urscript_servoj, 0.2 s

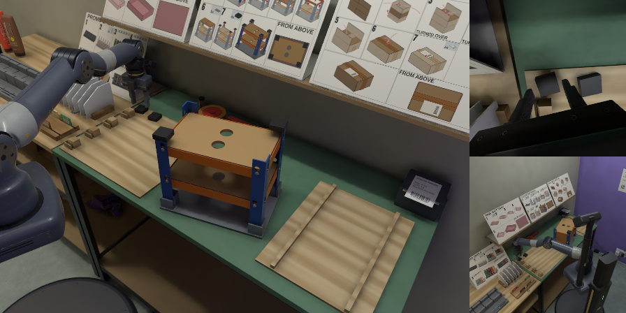R joints -41 86 12 0 82 7, 577 458 49, 0 0 -100, 57 -82 0, 54. Torso joints 541. Base. Camera 176 -864 817, 43 66 -62, 84 -54 2
servoj([-0.7237, 1.5051, 0.2056, 0.0017, 1.4309, 0.1215])
rq_move(129)
set_torso([0.541])
set_base([0.000, 0.000, 0.0000])

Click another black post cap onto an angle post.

servoj([-0.7229, 1.5347, 0.2011, 0.0016, 1.4066, 0.1234])
